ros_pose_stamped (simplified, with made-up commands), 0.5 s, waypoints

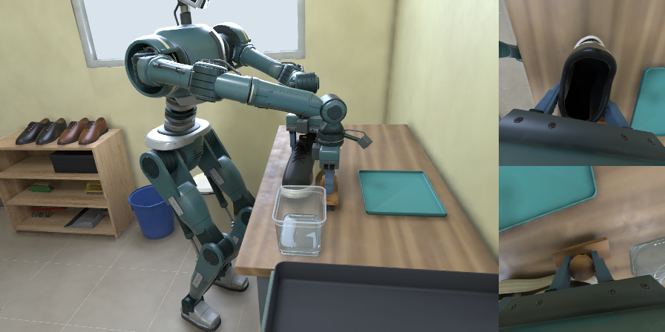R 599 -215 53, 0 0 -100, 24 -97 0, 37. L 488 -87 80, 1 1 -100, 100 6 1, 70. Base. Camera 853 -1054 517, -46 78 -42, 87 48 -7
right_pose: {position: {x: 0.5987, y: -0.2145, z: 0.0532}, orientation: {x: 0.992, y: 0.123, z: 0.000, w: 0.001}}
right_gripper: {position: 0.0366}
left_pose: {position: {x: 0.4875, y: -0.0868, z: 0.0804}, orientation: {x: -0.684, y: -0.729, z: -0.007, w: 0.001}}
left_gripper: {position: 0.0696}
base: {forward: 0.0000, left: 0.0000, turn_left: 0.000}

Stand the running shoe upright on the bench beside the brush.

right_pose: {position: {x: 0.5971, y: -0.2153, z: 0.0463}, orientation: {x: 0.992, y: 0.124, z: -0.004, w: 0.001}}
right_gripper: {position: 0.0000}
left_pose: {position: {x: 0.4817, y: -0.0999, z: 0.0764}, orientation: {x: -0.594, y: -0.805, z: -0.002, w: 0.001}}
left_gripper: {position: 0.0614}
base: {forward: 0.0000, left: -0.0002, turn_left: 0.000}
